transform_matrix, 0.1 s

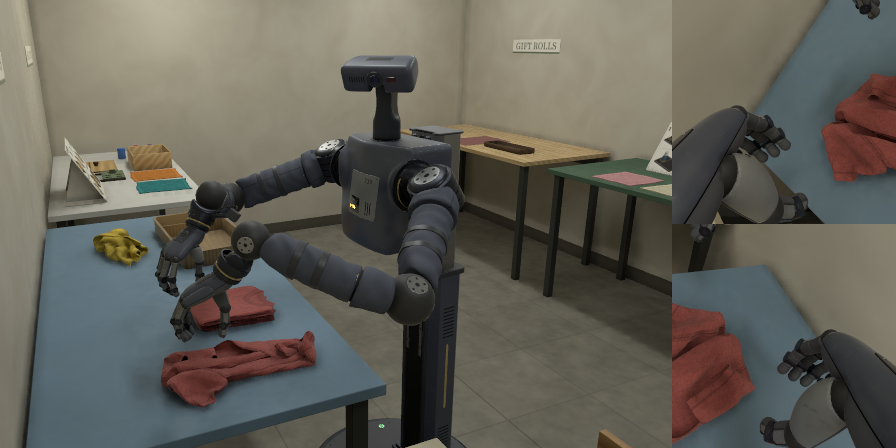R 575 -54 181, 0 0 -100, 94 34 0, 50, tips 15 15 124, 21 79 125, 4 79 125, -12 80 122, -28 82 110. L 608 188 182, 0 0 -100, -83 56 0, 49, tips 15 -15 124, 21 -79 125, 4 -79 125, -12 -80 122, -28 -82 109. Base. Camera 905 1227 724, -48 -83 -30, -87 50 -1
right matrix: -0.338 0.941 -0.005 0.575 0.941 0.338 -0.002 -0.054 0.000 -0.005 -1.000 0.181; gripper: 0.050; thumb: 0.015 0.015 0.124; index: 0.021 0.079 0.125; middle: 0.004 0.079 0.125; ring: -0.012 0.080 0.122; little: -0.028 0.082 0.110
left matrix: -0.562 -0.827 -0.001 0.608 -0.827 0.562 0.003 0.188 -0.002 0.003 -1.000 0.182; gripper: 0.049; thumb: 0.015 -0.015 0.124; index: 0.021 -0.079 0.125; middle: 0.004 -0.079 0.125; ring: -0.012 -0.080 0.122; little: -0.028 -0.082 0.109
base: 0.000 0.000 0.000

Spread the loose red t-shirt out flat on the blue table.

right matrix: -0.339 0.941 -0.004 0.593 0.941 0.339 -0.001 -0.048 0.000 -0.004 -1.000 0.145; gripper: 0.048; thumb: 0.015 0.016 0.124; index: 0.021 0.078 0.125; middle: 0.004 0.078 0.125; ring: -0.012 0.079 0.122; little: -0.027 0.081 0.110
left matrix: -0.537 -0.844 -0.002 0.617 -0.844 0.537 0.003 0.173 -0.001 0.003 -1.000 0.145; gripper: 0.044; thumb: 0.015 -0.022 0.124; index: 0.021 -0.075 0.125; middle: 0.004 -0.078 0.125; ring: -0.012 -0.078 0.122; little: -0.028 -0.080 0.109
